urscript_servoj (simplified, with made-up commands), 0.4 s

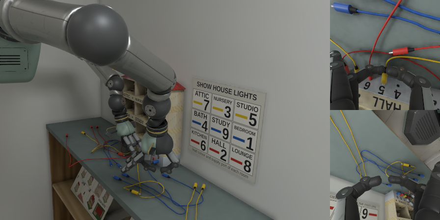R joints 70 80 -95 119 -54 -11 -16, 415 -345 131, 17 20 -97, -76 65 1, 12, tips 0 -16 129, 23 101 130, 0 14 131, -23 101 131. L joints 76 27 -118 92 -38 -18 64, 515 77 17, 20 -22 -96, -6 97 -23, 1, tips 0 11 128, 23 -94 136, 0 -8 130, -23 -95 135. Torso joints 873. Base. Camera -3 -1067 542, 50 83 -25, 86 -51 4
right: servoj([1.2157, 1.3929, -1.6588, 2.0810, -0.9492, -0.1970, -0.2740])
right: rq_move(231)
right: set_thumb([0.000, -0.016, 0.129])
right: set_index([0.023, 0.101, 0.130])
right: set_middle([0.000, 0.014, 0.131])
right: set_ring([-0.023, 0.101, 0.131])
left: servoj([1.3251, 0.4720, -2.0674, 1.6125, -0.6656, -0.3157, 1.1165])
left: rq_move(254)
left: set_thumb([0.000, 0.011, 0.128])
left: set_index([0.023, -0.094, 0.136])
left: set_middle([0.000, -0.008, 0.130])
left: set_ring([-0.023, -0.095, 0.135])
set_torso([0.873])
set_base([0.000, 0.000, 0.0000])

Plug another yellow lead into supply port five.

right: rq_move(230)
right: set_index([0.023, 0.102, 0.130])
right: set_ring([-0.023, 0.102, 0.130])
left: servoj([1.3125, 0.4544, -2.0619, 1.5725, -0.6772, -0.2752, 1.1140])
left: rq_move(255)
left: set_thumb([0.000, 0.010, 0.128])
left: set_index([0.023, -0.096, 0.135])
left: set_middle([0.000, -0.005, 0.129])
left: set_ring([-0.023, -0.096, 0.135])
